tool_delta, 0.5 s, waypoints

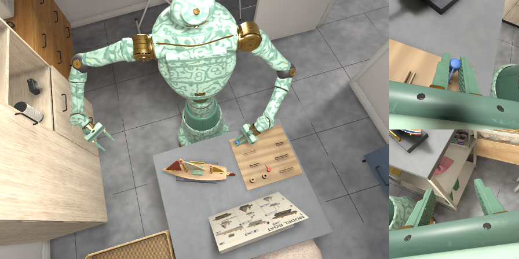R -570 1221 412, 60 62 -52, -65 0 -76, 62. L 154 1345 446, -70 63 -33, -42 0 91, 15. Base. Camera 1414, -7 93 37, 100 7 0

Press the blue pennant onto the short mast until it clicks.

R500500500500500500500 L685436505481500515485 B500500500
